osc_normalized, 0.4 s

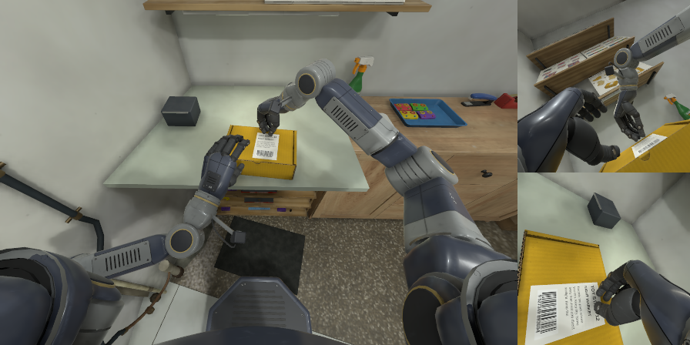R 585 -17 101, 0 0 -100, 67 74 1, 7, tips 15 36 124, 21 59 125, 4 58 125, -12 60 121, -28 62 109. L 430 54 150, 87 -35 -34, -31 15 -94, 59, tips 15 -10 125, 21 -84 126, 4 -83 126, -13 -82 122, -28 -85 110. Base. Camera 107 4 507, 60 1 -80, 2 -100 0

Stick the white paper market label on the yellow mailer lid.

[-0.021, -0.002, -0.002, 0.001, 0.002, -0.127, 0.78, 0.000, 0.000, 0.000, 0.000, 0.000, 0.000, 0.000, 0.000, 0.000, 0.000, 0.000, 0.000, 0.000, 0.000, 0.000, 0.028, 0.090, 0.013, -0.001, 0.003, -0.031, -0.30, 0.000, 0.000, 0.000, 0.000, 0.000, 0.000, 0.000, 0.000, 0.000, 0.000, -0.013, 0.000, -0.001, -0.015, 0.001, 0.000, 0.000, 0.000]
